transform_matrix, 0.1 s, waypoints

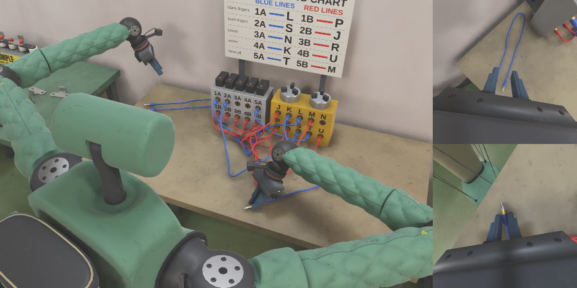R 540 -8 15, -42 24 -87, 50 86 0, 14. L 784 635 180, 32 -27 -91, -64 -76 0, 27. Base. Camera -256 -527 1076, 58 49 -65, 62 -78 -3
right matrix: -0.752 0.505 -0.424 0.540 0.442 0.863 0.244 -0.008 0.489 -0.004 -0.872 0.015; gripper: 0.014
left matrix: 0.693 -0.645 0.323 0.784 -0.584 -0.764 -0.274 0.635 0.423 0.001 -0.906 0.180; gripper: 0.027
base: 0.000 0.000 0.000

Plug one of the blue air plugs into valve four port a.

right matrix: -0.748 0.505 -0.430 0.539 0.443 0.863 0.243 -0.007 0.494 -0.008 -0.870 0.016; gripper: 0.000
left matrix: 0.693 -0.645 0.323 0.784 -0.584 -0.764 -0.274 0.635 0.424 0.001 -0.906 0.180
base: 0.000 0.000 0.001
